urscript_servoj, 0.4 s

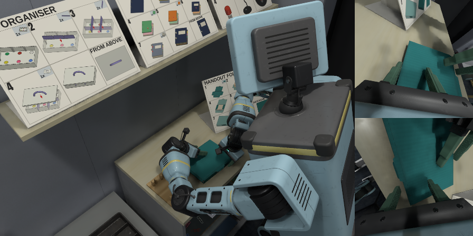R joints 97 27 -112 132 44 -92 38, 338 -109 41, 36 -10 -93, 89 -25 37, 70. L joints 70 7 -62 66 93 -69 -62, 468 -104 35, -29 -73 -62, -96 26 13, 60. Torso joints 455. Base. Camera -24 754 1063, 45 -63 -63, -84 -54 -6
servoj([1.6953, 0.4682, -1.9510, 2.3111, 0.7748, -1.5980, 0.6664]) # right
rq_move(92) # right
servoj([1.2260, 0.1191, -1.0889, 1.1488, 1.6311, -1.2015, -1.0897]) # left
rq_move(115) # left
set_torso([0.455])
set_base([0.000, 0.000, 0.0000])

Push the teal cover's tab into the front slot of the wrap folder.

servoj([1.7209, 0.4850, -1.9565, 2.2879, 0.7893, -1.5620, 0.6373]) # right
servoj([1.2265, 0.1330, -1.0974, 1.1888, 1.6120, -1.2034, -1.0643]) # left
rq_move(117) # left
set_base([0.000, 0.000, 0.0001])
